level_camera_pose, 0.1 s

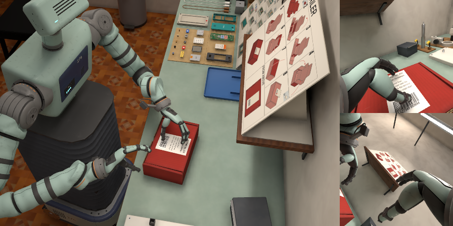R -91 952 611, 91 40 7, 38 -89 25, 81, tips 12 -9 104, 18 87 105, 3 87 105. L 6 1036 749, -8 80 -60, -95 13 29, 60, tips 12 -3 105, 18 -75 105, 4 -75 105. Base. Camera 1935, 0 76 64, 100 1 0
R477738403591540507538411525081t500500500i500500500m500500500 L502759437492580440405513529060t500500500i500500500m500500500 B500500500

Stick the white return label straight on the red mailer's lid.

R477738403591540507538411524081t500501500 L500760437492580441405512529060
